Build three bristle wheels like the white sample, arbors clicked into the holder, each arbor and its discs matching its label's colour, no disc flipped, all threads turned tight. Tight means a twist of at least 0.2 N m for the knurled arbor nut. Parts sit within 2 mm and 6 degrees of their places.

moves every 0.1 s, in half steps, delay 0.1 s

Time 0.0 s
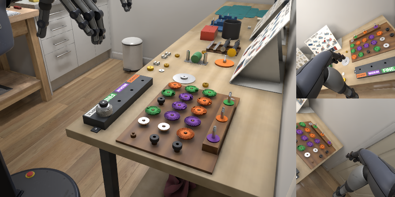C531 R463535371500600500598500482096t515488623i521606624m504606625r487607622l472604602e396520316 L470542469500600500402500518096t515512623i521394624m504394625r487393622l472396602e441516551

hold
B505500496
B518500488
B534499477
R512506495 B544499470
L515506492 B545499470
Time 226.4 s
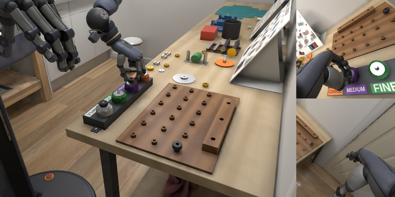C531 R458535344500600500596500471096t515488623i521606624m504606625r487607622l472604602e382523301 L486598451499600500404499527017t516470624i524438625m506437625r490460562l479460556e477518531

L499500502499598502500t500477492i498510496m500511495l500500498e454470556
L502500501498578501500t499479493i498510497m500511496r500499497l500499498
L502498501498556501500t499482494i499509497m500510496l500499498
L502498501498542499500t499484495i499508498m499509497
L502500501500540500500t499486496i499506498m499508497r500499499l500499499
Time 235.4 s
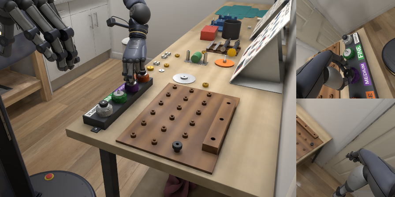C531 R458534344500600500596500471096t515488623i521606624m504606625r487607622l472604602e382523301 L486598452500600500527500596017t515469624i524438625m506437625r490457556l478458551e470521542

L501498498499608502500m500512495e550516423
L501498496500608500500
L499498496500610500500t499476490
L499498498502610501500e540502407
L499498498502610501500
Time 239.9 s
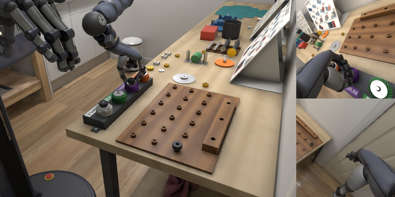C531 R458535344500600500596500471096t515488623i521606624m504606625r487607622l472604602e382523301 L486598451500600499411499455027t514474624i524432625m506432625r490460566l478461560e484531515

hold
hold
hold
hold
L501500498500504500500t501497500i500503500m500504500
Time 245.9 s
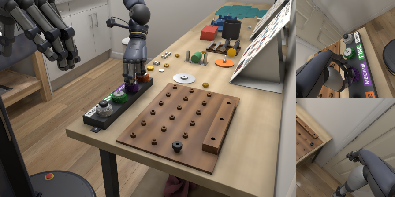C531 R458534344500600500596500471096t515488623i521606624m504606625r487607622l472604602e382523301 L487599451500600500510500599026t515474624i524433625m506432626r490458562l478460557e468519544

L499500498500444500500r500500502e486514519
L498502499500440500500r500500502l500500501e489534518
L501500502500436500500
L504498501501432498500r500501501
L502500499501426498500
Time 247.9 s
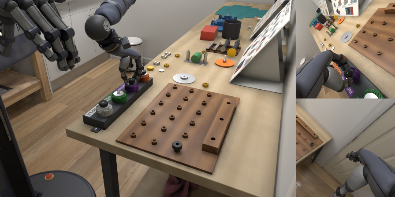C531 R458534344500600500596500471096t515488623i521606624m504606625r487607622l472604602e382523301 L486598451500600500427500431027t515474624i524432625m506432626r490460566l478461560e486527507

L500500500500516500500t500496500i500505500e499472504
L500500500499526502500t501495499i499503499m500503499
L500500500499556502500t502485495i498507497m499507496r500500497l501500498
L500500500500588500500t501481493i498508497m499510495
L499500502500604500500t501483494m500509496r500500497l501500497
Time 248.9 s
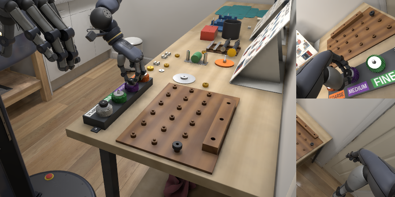C531 R458535345500600500596500471096t515488623i521606624m504606625r487607622l472604602e382523301 L486599451500600501411499545016t516469624i524438625m506437625r490460561l479461555e474518536

L500498500498578501500t501472489i498513496m499514494r500499497l500499498e473462522
L500498500498554501500t501474490i497511496m499513494l500499498
L500498500500542500500t501477492i498509497m499512495
L502498501500540500500t500485495i499506498m500508497r500499499l500499499e501462480
L502498501500538500500t500487496i499505498m500507497e502478486
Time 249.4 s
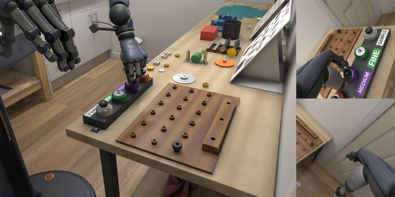C531 R458535344500600500596500471096t515488623i521606624m504606625r487607622l472604602e382523301 L486599451500600500457500590017t515469624i524438625m506437625r490459557l479460552e468508541

L502498501500538500500t500487496r499499499l500499499e504494493
L502500499500538500500t500486496r499499499e503516503
L502500499500540500500t500481494i499508498m500510496r499498499
L501498498500540500500t500474490i498511496m500512495e500558523
L501498498500540500500t501470487i498514495m500514493r500499500
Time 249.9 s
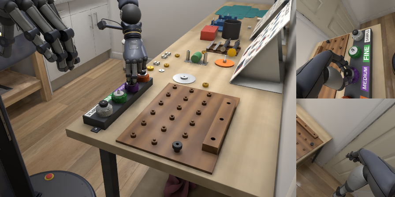C531 R458535344500600500596500471096t515488623i521606624m504606625r487607622l472604602e382523301 L486599451500600501490499600017t516470624i524438625m506437625r490458556l478458551e468509540

L500498500500542500500t501470488i498512496m499514494e503554511
L500498500500564500500t501471488e513566497
L500498500500590500500t501473489i497511496m499513494
L501498498499604502500t500476491i498510497m500512495
L501498498499608502500t500478492m500511495
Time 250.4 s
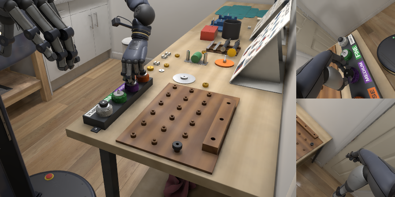C531 R458534345500600500596500471096t515488623i521606624m504606625r487607622l472604602e382523301 L486599452500600500543499590016t515469624i524438625m505437625r490457556l478458551e472524540

L501498498500610500500t499479493i498509497e547512420
L499498498500610500500t499481493i498508497m500510496
L499498498502610501500t498482494m500509496e540502409
L499498498502610499500t498482494e534494408
L499498498502610499500t499479493i499509497m500510496e526482412
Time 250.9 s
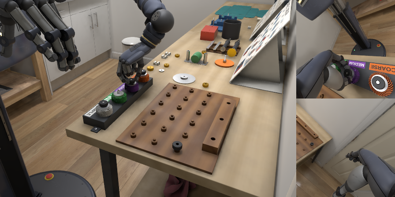C531 R458534344500600500596500471096t515488623i521606624m504606625r487607622l472604602e382523301 L487599452500600499599500514017t515470624i524438625m505437625r490457556l478458551e483528520

L499496498502610499500t499477492i499510497m500511495e518478420
Re500502500 L499498498502610501500t499476491m500512495
L498496499502606501500t499477491
L498496499502574499500t499478492m500511495
Lt499479493
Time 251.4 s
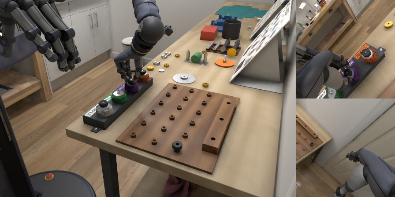C531 R458534344500600500596500471096t515488623i521606624m504606625r487607622l472604602e382523301 L487599451499600499566500425016t515469624i525438625m506437625r490457556l478458551e487523501

Lt499480493i498509497
Lt499481493m500510495
Lt499484495i498507498m500508497
L498498499500496500500t500493498i499503499m500504499
L498498499500488500500t500501500i500499500m499500500
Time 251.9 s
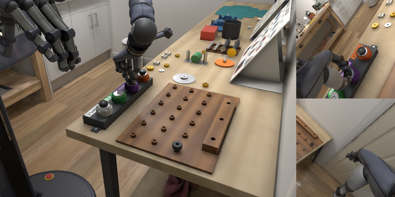C531 R458535344500600500596500471096t515488623i521606624m504606625r487607622l472604602e382523301 L487599451500600500556500417017t514469624i524438625m506437625r490457556l478458551e487523499

L498498499500456500500t500502500i500498500m500499500
L498500499501418498500t500503500i500497500m500497500e495512540
L499500502501396498500t500503500i500497500m500496500e491510554
L501500502500390500500
L499500502500390500500r500501502l500501501e481510576
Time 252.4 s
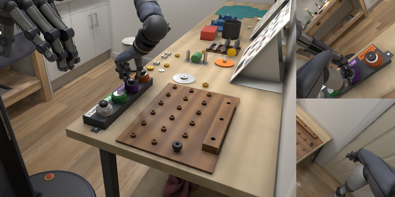C531 R458535344500600500596500471096t515488623i521606624m504606625r487607622l472604602e382522301 L486598451501600500590500456024t514473624i525434625m506433626r490457556l478458551e486525507

Re502500501 L499500502500390500500i499499500r500502503l500501504e473500584
L499502502498390499500t501501500r500502507l501502506
L499500502498390499500m501500500r500500504e459498590
L499496502500390500500r500500503l500500502
L499500502500390500500r500500502l500500502e448484583
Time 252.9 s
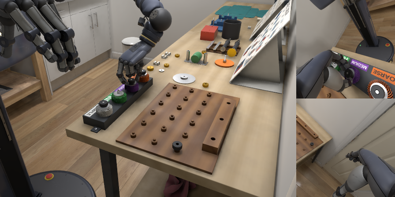C531 R458535344500600500596500471096t515488623i521606624m504606625r487607622l472604602e382523301 L487599451500600500584500554027t515475624i524432625m506432626r490459562l479461556e479526528

L499502502498400499500
L499500502499412498500r500500502l501501502
L498500499501420498500r500500502l501500502e470470535
L498500499500428500500
L498498499499438502500r500501501e486482515
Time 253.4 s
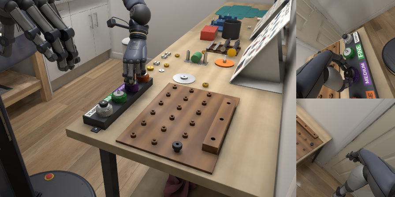C531 R458534344500600500596500471096t515488623i521606624m504606625r487607622l472604602e382523301 L487599452501600501512499599028t515475624i524432625m507432626r490459565l479461559e468521544

L498500499499442502500e488508515
L498502499500440500500e486538521
L500502500501434498500e488558520
Re500498500 L502498501501430498500e495560509
Re498498499 L504498499500424500500e506558493
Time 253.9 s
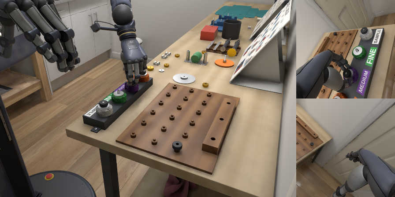C531 R458535344500600500596500471096t515488623i521606624m504606625r487607622l472604602e382523301 L486599451499600501457499590028t515475624i524432625m507432626r490460566l479461560e465526549

L502500499500412500500
L502500499501400498500
L502498499501392498500
L501500498501400498500
L499500498501440498500
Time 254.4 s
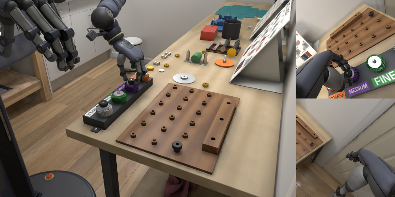C531 R458535344500600500596500471096t515488623i521606624m504606625r487607622l472604602e382523301 L486599451499600500404499528028t515475624i524432625m507432626r490460566l479461560e472538539

L500500500502478499500
L499500502
hold
L500500500500502500500t500496500i500505500m500506499
L501500498500506500500
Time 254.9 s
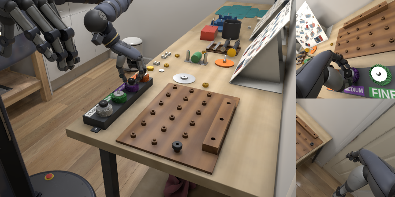C531 R458534344500600500596500471096t515488623i521606624m504606625r487607622l472604602e382523301 L486598451500600500400500501028t515475624i524432625m507432626r490460566l479461560e477541530

L500500500499510502500t500496500i500505500m500505500
L499500502500516500500t500499500i500501500m499500500
L499500502500528500500t501488497i499505498m499505498r500500499l500500498e485486523
L500502500500558500500t502478493i498510497m499510496r500500497
L500500500499586502500t502473490i498513496m500512495l501500497
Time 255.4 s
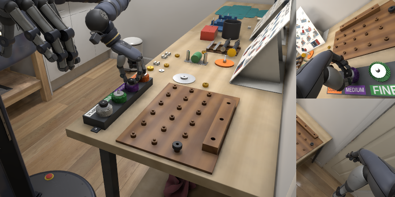C531 R458535344500600500596500471096t515488623i521606624m504606625r487607622l472604602e382523301 L486599451500600500401500514020t516472624i524437625m506437625r490460565l479461559e475540534

L499500502499600502500r500500497
L499500502500600500500t501473490i498513495m500512495r500500497l501499497e456460554
L500500500498590499500t501474490
Re498500499 L500500500498578501500m500513494r500500497l500500498e490456512
L500500500499572502500l500500498e504452495
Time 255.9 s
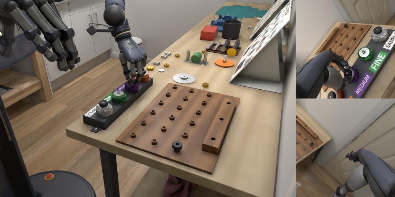C531 R458535344500600500596500471096t515488623i521606624m504606625r487607622l472604602e382523301 L486599451500600501444499583017t516470624i524438625m506438625r490460561l479460555e464531549

L500500500500568500500t500474490r500499497l500500498
L500500500500564500500
L500500500500566500500l500499498
L500500500500574500500
L500498500498580501500r499499499
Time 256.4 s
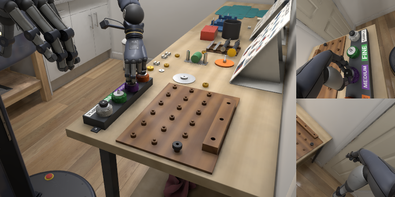C531 R458535344500600500596500471096t515488623i521606624m504606625r487607622l472604602e382523301 L487599451500600501503499600017t516470624i524438625m507438625r490459557l479460552e467525547

L500498500499586502500e538516452
L498498499500596500500
L498498499500602500500r500499499l500499500e548508430
L498498499500602500500
L498498499500602500500e544500417
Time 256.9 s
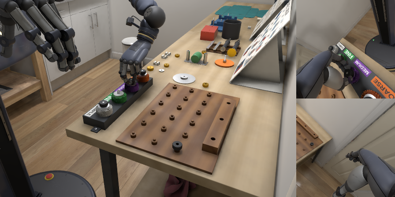C531 R458535344500600500596500471096t515488623i521606624m504606625r487607622l472604602e382523301 L487599451500600500575500566017t517470624i524438625m506438625r490458556l478459551e476530533

L498498499500604500500t496474490m499512495
L499498502500604500500e531494417
L499498502500602500500
L499498502502594499500t491475490i498515495
L499498504502582499500t489476490e512492449
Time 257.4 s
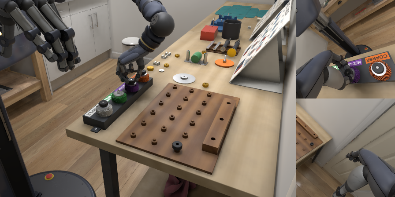C531 R458535344500600500596500471096t515488623i521606624m504606625r487607622l472604602e382522301 L487599451500600499598500479015t523468624i523436625m505440625r490457556l478458551e485529512

L501498504500568500500t486476490
L503498505500554500500
L503498505501536498500t483476490i499517494m501508496e502490484
hold
hold
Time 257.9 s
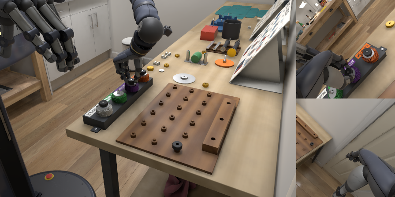C531 R458535344500600500596500471096t515488623i521606624m504606625r487607622l472604602e382522301 L486599451499600499572500431014t525468624i523436626m504442624r490457556l478458551e487528503

hold
L503498505500504500500t490483494i498512496m501505497
Lt496495499i499504499m500502499
Lt500501500i500499500m500499500
L503498505501502498500t499503500i500498500m500497500
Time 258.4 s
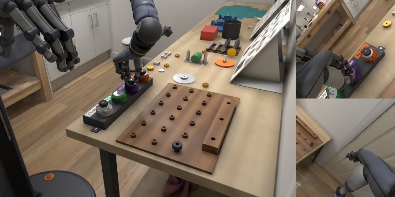C531 R458535344500600500596500471096t515488623i521606624m504606625r487607622l472604602e382523301 L486599451499600500570500429015t526468624i524435626m504442624r490457556l478458551e487528503

L503498505501502498500t499504500i500497500m500496500
Lt498504500i500496500m500495500r500500501
L501496502t494509501i500492500m501486500r500502503l500500503
L500490500500496500500t492508501i500494500r500502506l501502505
L498486499t493506500m502492500r500501504l501503504
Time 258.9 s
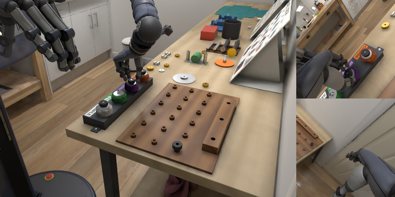C531 R458535344500600500596500471096t515488623i521606624m504606625r487607622l472604602e382523301 L487598451500600500569500428033t522476624i524427626m504429625r490459558l478458553e487527503

L501484496500496500500t495503500l501502504
L507478481500478500500r500500502l501501503
L516476463500454500500m500501500l500500502e502494486
L525486447500432500500t499500500r500500502l500500502e504502478
Re500500500 L531494434500416500500r500500502e501506480
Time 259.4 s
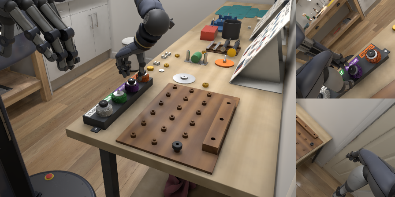C531 R458534344500600500596500471096t515488623i521606624m504606625r487607622l472604602e382522301 L489593446500600500585500447040t516481624i524425626m506425625r490459563l479461558e487526502

L530500429500408500500r500500502e502514484
Re502504501 L530502429500406500500r500500502e501514496
L532500430498404499500e499506504
L531500432499404498500e500504508
L531498432499406498500e498498514
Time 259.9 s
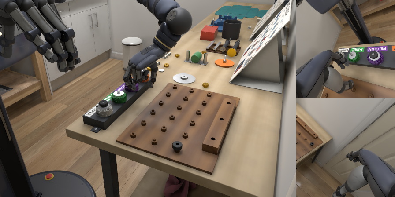C531 R458535344500600500596500471096t515488623i521606624m504606625r487607622l472604602e382522301 L497593427500600501596500529040t515481624i524425626m506426625r490459566l479461559e488528498

L530500429498406499500e499496512
L532502430498404499500e500492508
L532502430499404498500e499478502
L530500429499406498500e498460491
L530498429499408498500e498444470
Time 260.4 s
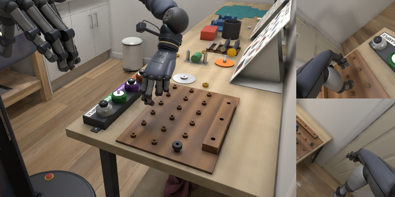C531 R458535344500600500596500471096t515488623i521606624m504606625r487607622l472604602e382522301 L505593408500600501539499592040t515481624i524425626m506426625r490459566l479461559e488526499

L526500435499412498500e493426448
L523500440499420498500e485410425
L520502450499432498500e475408410
L517504461499446498500e469422410
L512506470500458500500e463436409
